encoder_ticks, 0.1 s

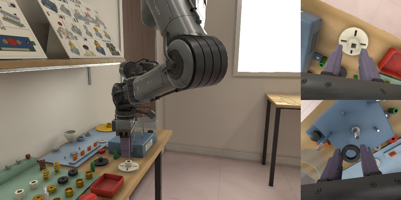R joints -8 20 -60 119 18 -98 71, 200 -30 125, 1 0 -100, 44 90 0, 37. L joints -35 26 -37 121 15 -78 42, 138 150 60, 0 0 -100, -23 97 0, 35. Torso joints 579. Base. Camera -174 819 383, 31 -93 -19, -95 -31 -1
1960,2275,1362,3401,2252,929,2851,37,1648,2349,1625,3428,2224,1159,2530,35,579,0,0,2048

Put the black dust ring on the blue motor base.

1977,2254,1325,3395,2212,915,2816,1,1645,2348,1623,3421,2234,1173,2541,35,579,0,0,2048
